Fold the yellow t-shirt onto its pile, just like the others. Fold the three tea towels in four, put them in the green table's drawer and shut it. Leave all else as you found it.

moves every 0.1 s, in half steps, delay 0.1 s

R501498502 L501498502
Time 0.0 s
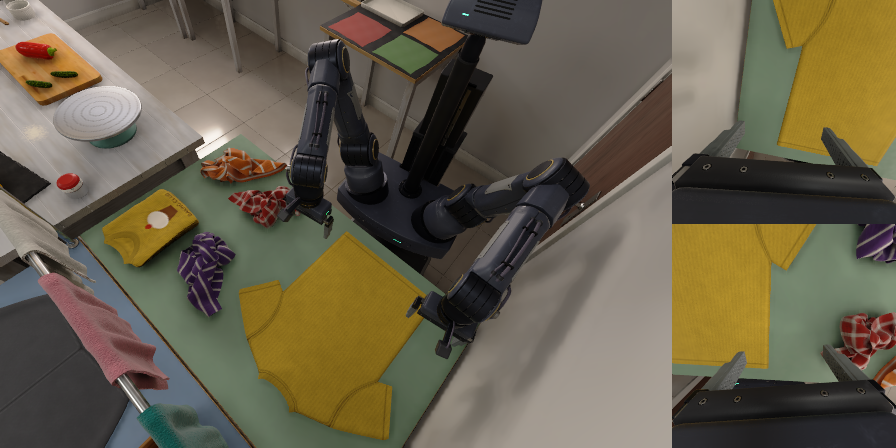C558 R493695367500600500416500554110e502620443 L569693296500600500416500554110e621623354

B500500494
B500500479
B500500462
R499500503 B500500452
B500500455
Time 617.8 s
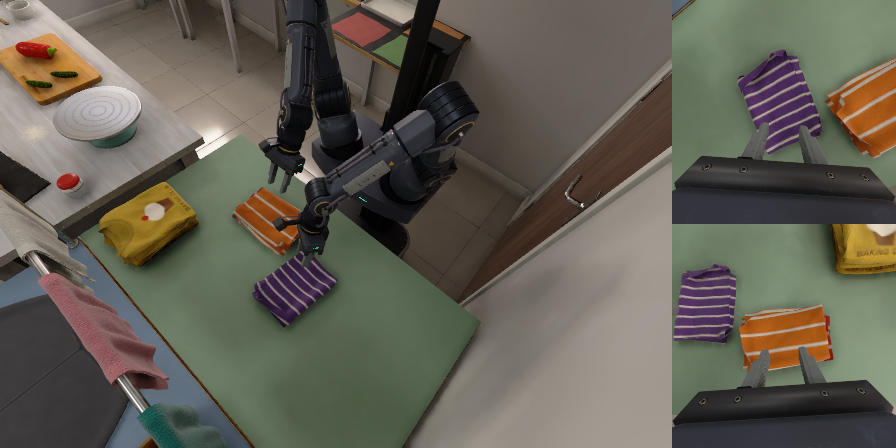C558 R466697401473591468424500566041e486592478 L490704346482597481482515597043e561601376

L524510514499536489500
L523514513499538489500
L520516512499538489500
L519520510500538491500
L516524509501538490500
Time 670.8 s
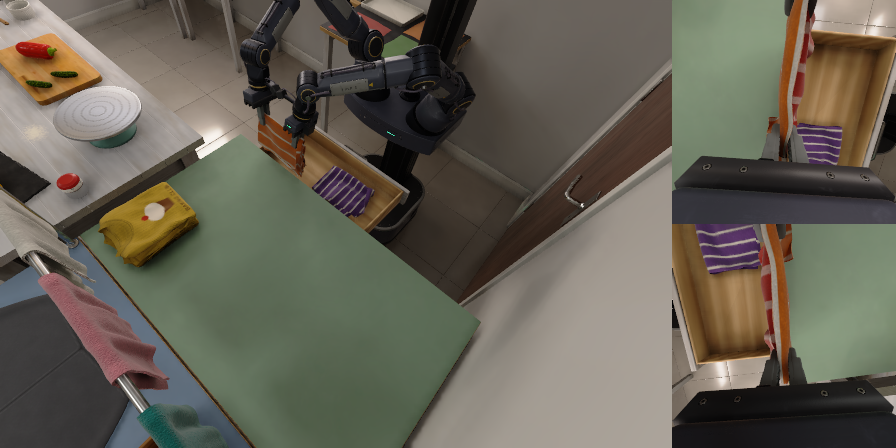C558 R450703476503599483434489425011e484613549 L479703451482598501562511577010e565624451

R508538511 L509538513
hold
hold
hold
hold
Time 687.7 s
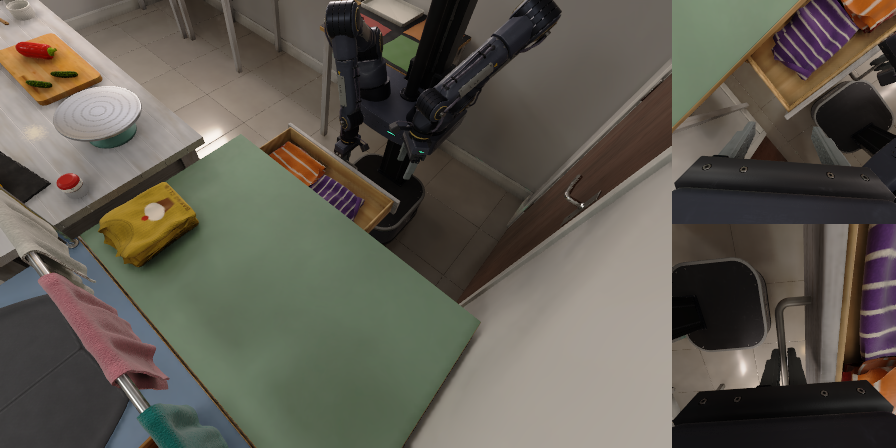C558 R524756480499600499434498425010e510623501 L568698426488598487492512599080e630596466

R452500444490500507500
R449498444490500507500
R452498444490500507500
R451498443489502508500
R453498446489502508500
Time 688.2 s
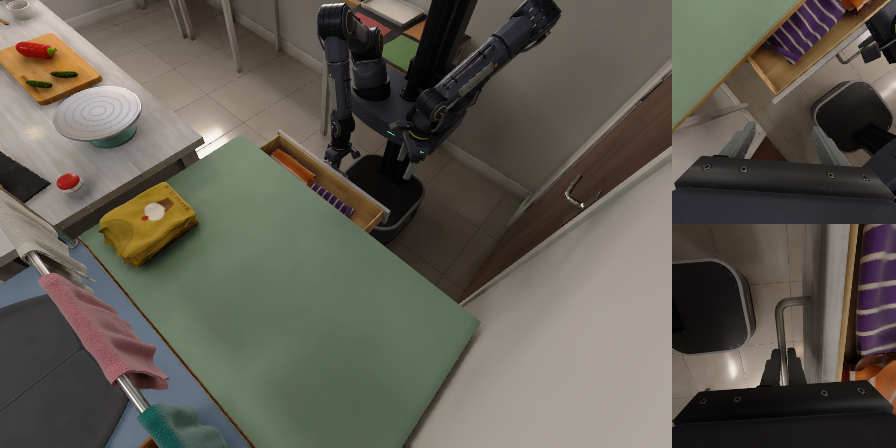C558 R513756468494600494434492425010e505626501 L568698426488598487492512599080e630596466

R452498444490500507500
R453498446490500507500
R454498448490500507500
R457498450489500506500
R457498450489500506500
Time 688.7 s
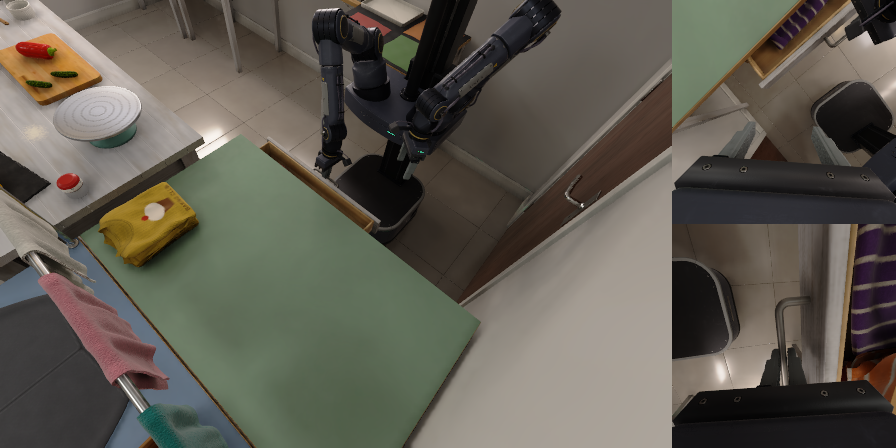C558 R503756457489599489435484426010e502630501 L568698426488598487492512599080e630596466

R462498455490500507500
R464498458492500507500
R467498461492500507500
R469498464
R474498469493500504500
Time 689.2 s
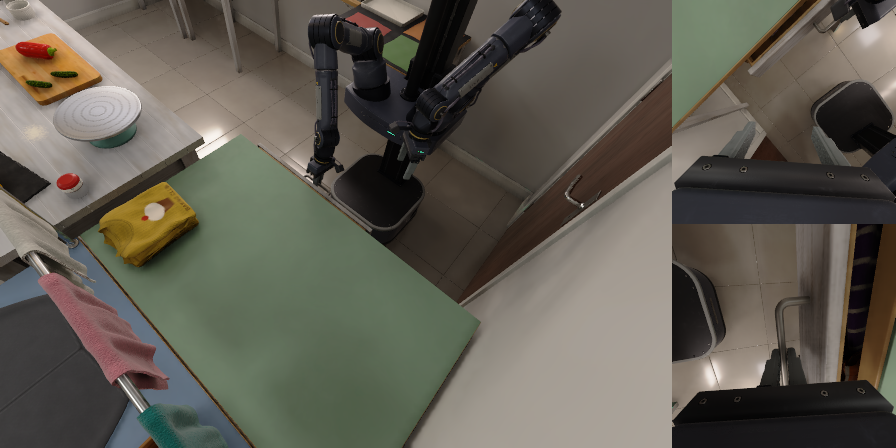C558 R495756448486598484436479427010e500633500 L568698426488598487492512599080e630596466

R479498473493500504500
R485498481
hold
hold
hold
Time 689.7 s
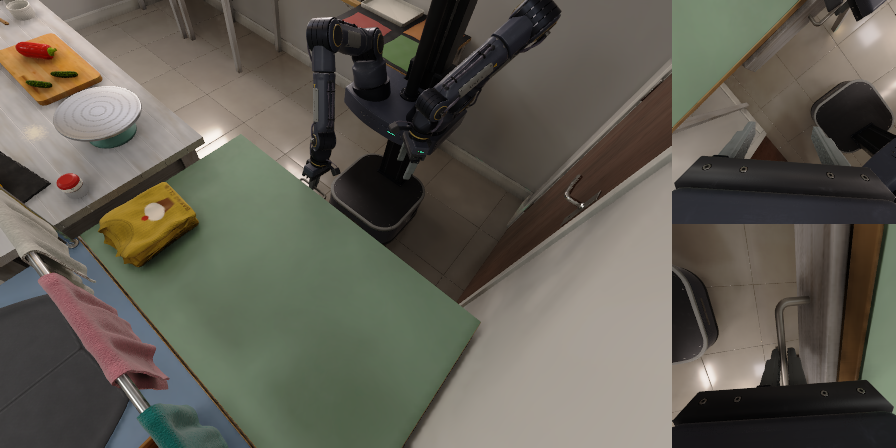C558 R493756445484597483436477427010e499634499 L568698426488598487492512599080e630596466

R489498483495500503500
R483498477
R479498475
R483498477
R485498481
R489498483
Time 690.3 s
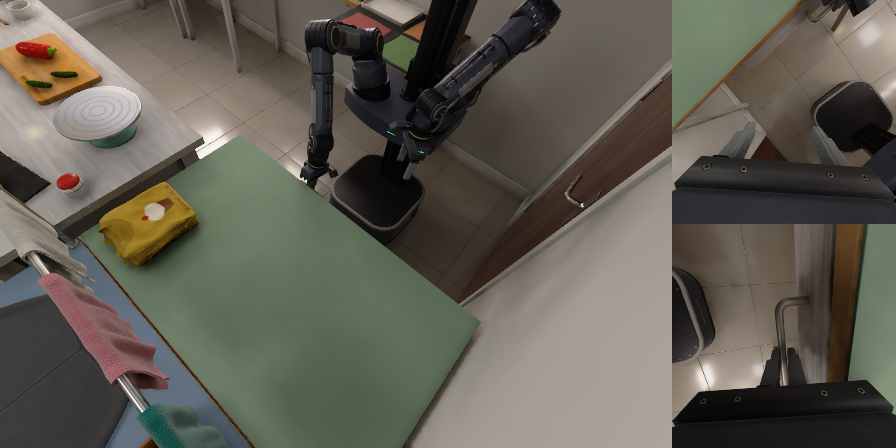C558 R490756442484597482436476427010e497636499 L568698426488598487492512599080e630596466

hold
hold
hold
R496498493
R499498498495500503510
R500498500495500503506
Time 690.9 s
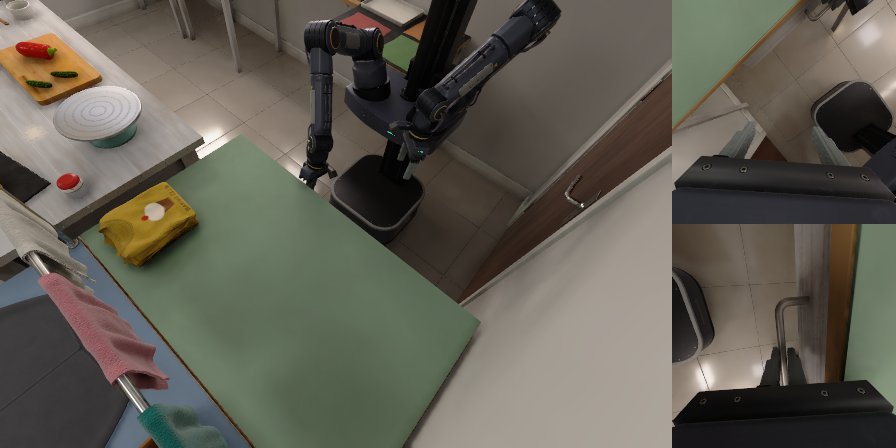C558 R490756442484597482436475427010e498636499 L568698426488598487492512599080e630596466

hold
hold
R501498502500500500509
R502498504
hold
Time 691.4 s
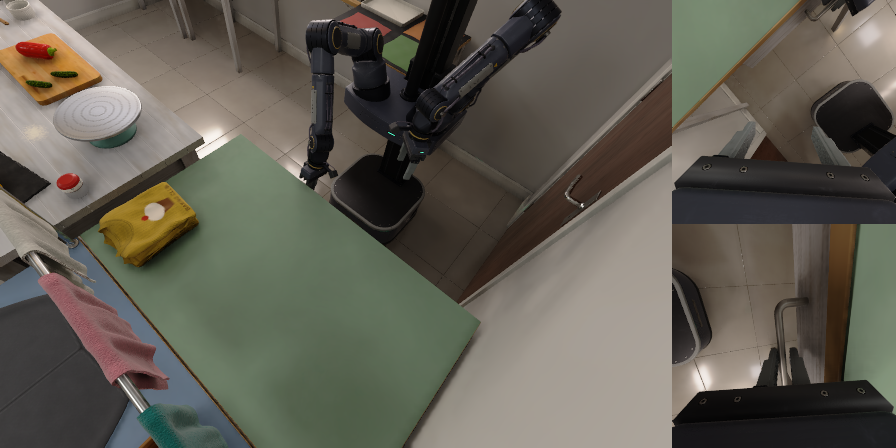C558 R490756442483597481436474428016e499635499 L568698426488598487492512599080e630596466

hold
R502492504500500500503
R505464509
R510434515
R513418520500502500500
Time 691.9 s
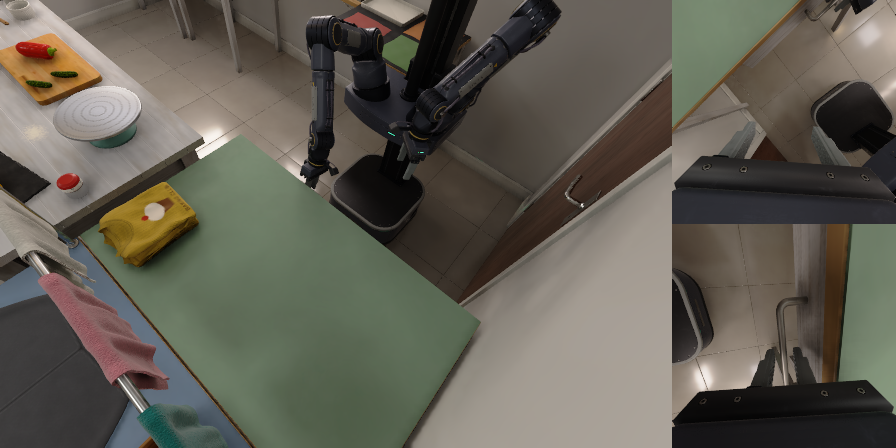C558 R491749443483597481436474427026e499630502 L568698426488598487492512599080e630596466

R513418527499504498512
R509420538500510496500
R507426546500516496510
R507430551499520494500
R506430553501520493510e498454567
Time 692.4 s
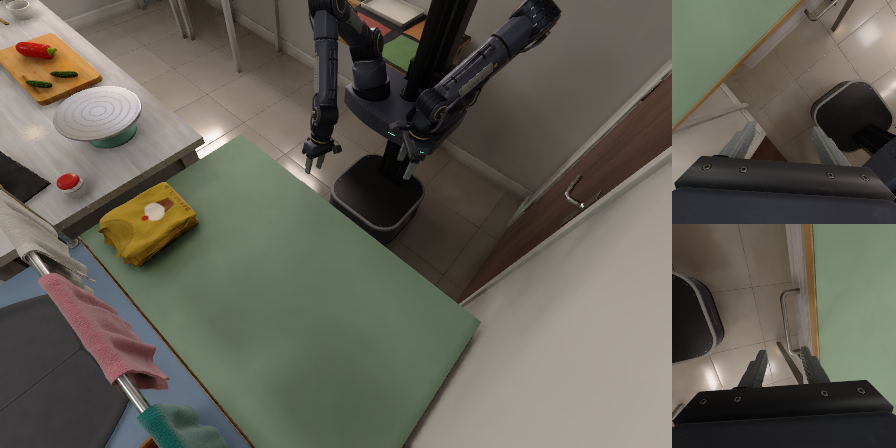C558 R493730453484597482428476435048e500615516 L568698426488598487492512599080e630596466

R504432554501520493500e497458570
R501432556501522493508
R498438560501526493500
R494444565499530494508
R492450568498534492500
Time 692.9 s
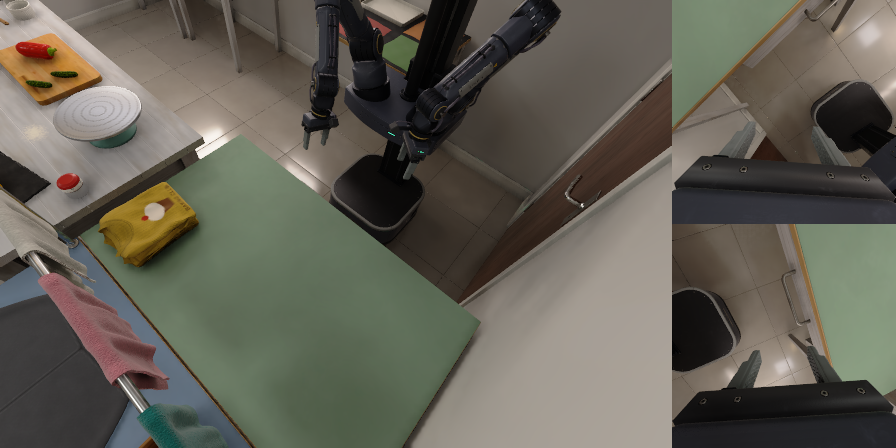C558 R493713467486598484415480452074e501604535 L568698426488598487492512599080e630596466

R488452575498538492508
R486454576498540492500
R486454576498538492508
R485454574496538493500
R489458567497536495500
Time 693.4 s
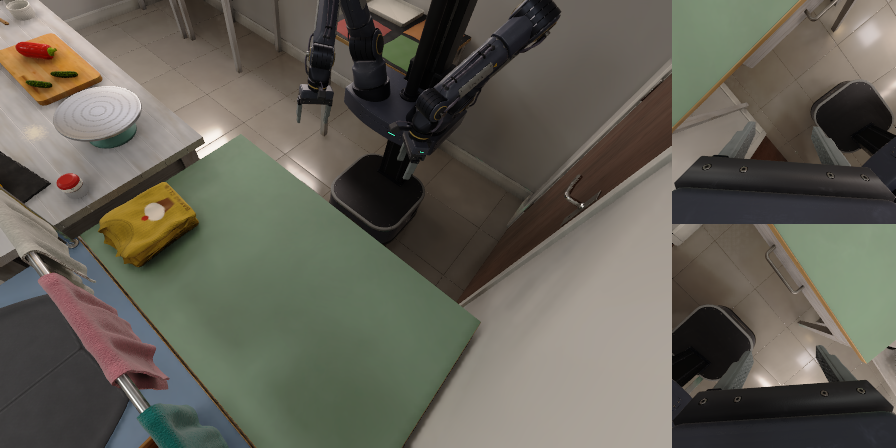C558 R490701486488598486402486484090e507597556 L568698426488598487492512599080e630596466

R493474542500522496500
R499488519
hold
R500500500500500500500
hold
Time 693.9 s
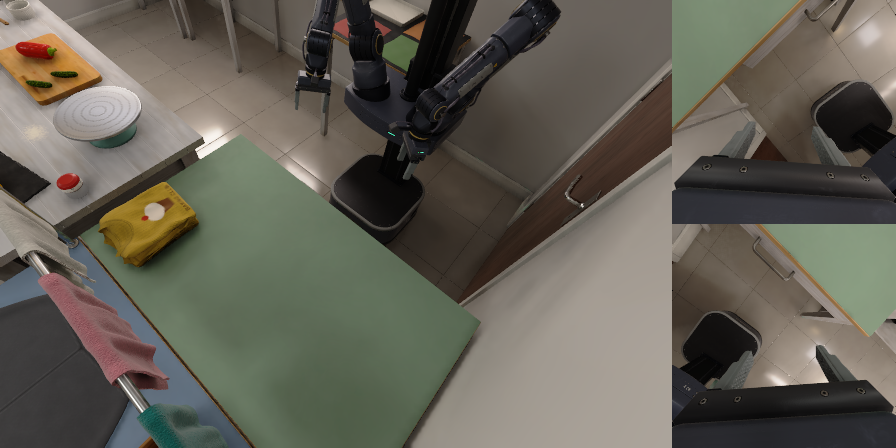C558 R489698491489599487401488494090e509595562 L568698426488598487492512599080e630596466

hold
hold
hold
hold
hold
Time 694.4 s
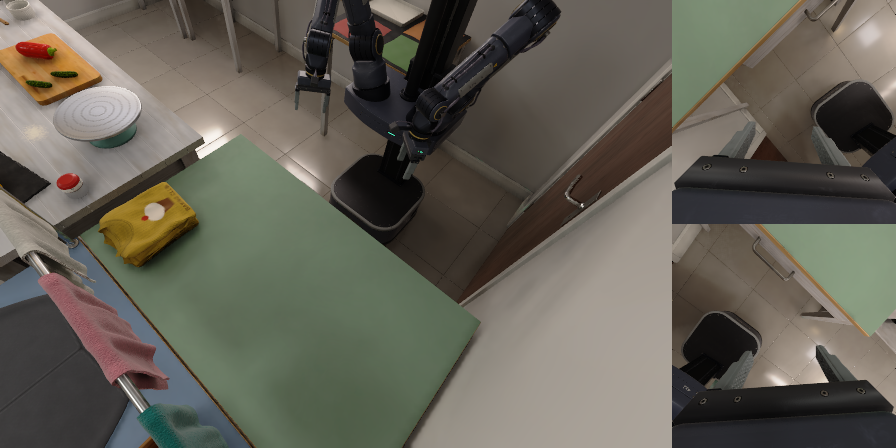C558 R488698491489599487401488494090e509595562 L568698426488598487492512599080e630596466

hold
hold
hold
hold
hold
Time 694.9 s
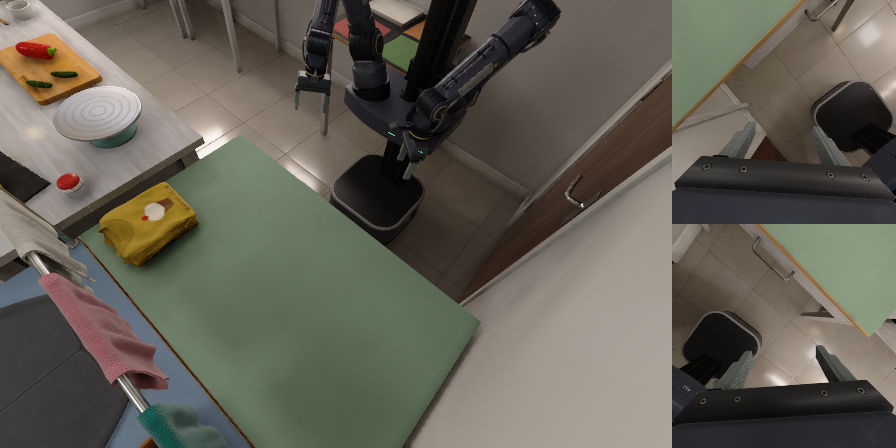C558 R488698491489599487401488494090e509595562 L568698426488598487492512599080e630596466

done
